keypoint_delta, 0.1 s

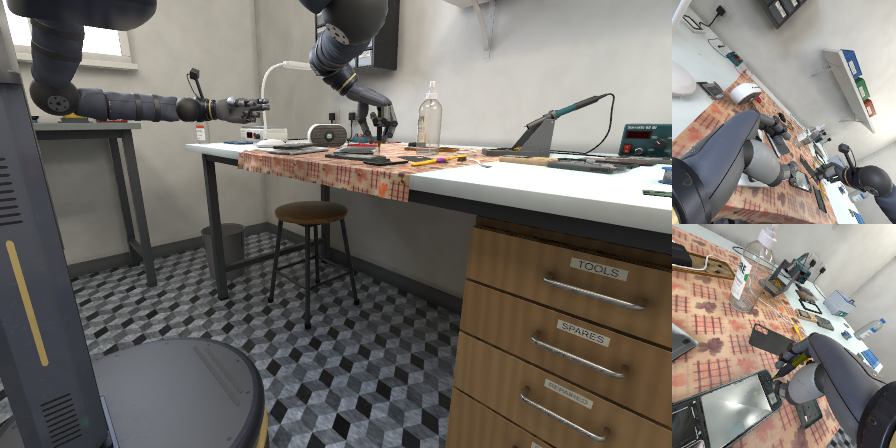R 105 40 885, 14 99 6, 99 -14 -3, 16, tips 15 31 124, 24 62 125, 6 62 126, -10 40 66, -21 39 60. L -229 -48 1072, 85 0 -53, -53 0 -85, 35, tips 15 -22 124, 24 -72 125, 6 -72 125, -10 -40 66, -22 -39 59. Base. Camera 856, 0 29 96, 100 0 0

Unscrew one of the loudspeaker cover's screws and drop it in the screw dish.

R499505501505500496496501493t500500500i501500500m500500500r500500500l500500500 L501500500502500504497500496t500500500i500500500m500500500r500500500l500500499 B500500500
